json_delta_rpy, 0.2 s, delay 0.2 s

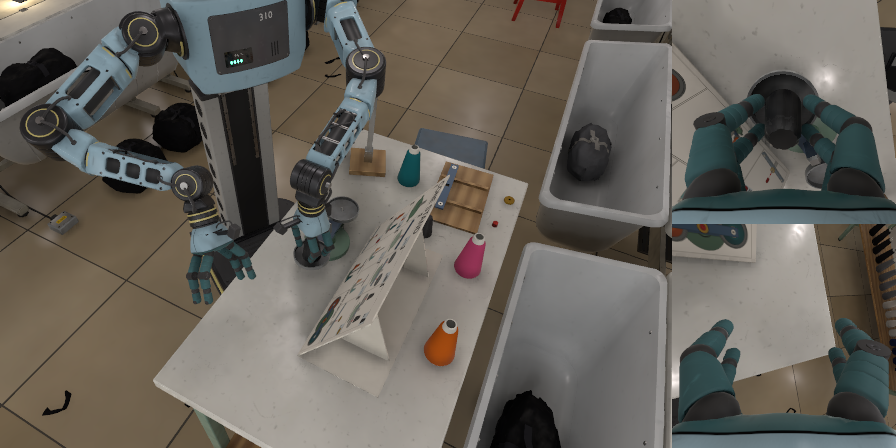R 542 -287 131, 64 -7 -77, 34 -87 36, 106, tips 18 -61 131, 19 61 131, -19 61 131, -19 -61 131. L 505 -59 76, 0 0 -100, -100 -2 0, 39, tips 19 27 131, 19 -28 131, -19 -28 131, -19 28 131. Base. Camera 1119 -397 942, -56 37 -74, 52 85 3

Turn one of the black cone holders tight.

{"left": {"grip": 0.25, "thumb": {"thumb_x": 0.0, "thumb_y": -0.9, "thumb_z": 0.0}, "index": {"index_x": 0.0, "index_y": 1.1, "index_z": 0.0}, "ring": {"ring_x": 0.0, "ring_y": -0.9, "ring_z": 0.0}}}
